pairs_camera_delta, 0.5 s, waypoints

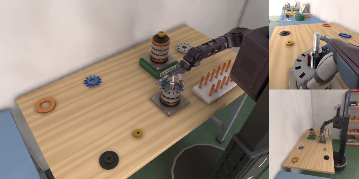R 186 -5 1098, -10 99 12, -99 -10 -3, 81, tips 12 -12 102, 27 119 83, 2 94 104, -11 92 101, -25 85 87. Base. Camera 891, 0 -69 -72

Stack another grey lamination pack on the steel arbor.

position x=+0 y=+0 z=-1 rotation rx=-0.5 ry=-0.3 rz=+0.0 thumb thumb_x=-1 thumb_y=+8 thumb_z=+2 index index_x=+0 index_y=+0 index_z=+0 middle middle_x=+0 middle_y=-7 middle_z=+1 ring ring_x=+1 ring_y=-3 ring_z=+1 little little_x=+0 little_y=-1 little_z=+0 | base forward=+0 left=+0 turn_left=+0.0
